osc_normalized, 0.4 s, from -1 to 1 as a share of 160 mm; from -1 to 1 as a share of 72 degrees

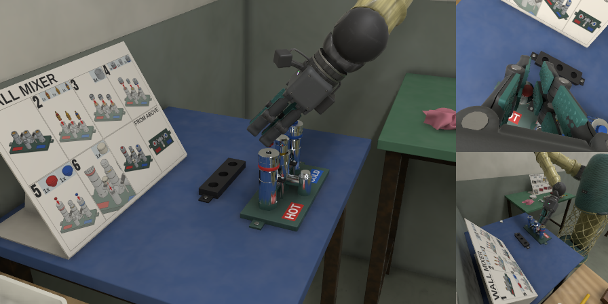R 757 172 1025, 60 25 -76, 39 -92 0, 16. Camera 334 876 1390, 52 -73 -45, -82 -58 -1

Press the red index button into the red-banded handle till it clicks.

[-0.011, 0.012, -0.015, 0.000, 0.000, 0.000, 0.99]
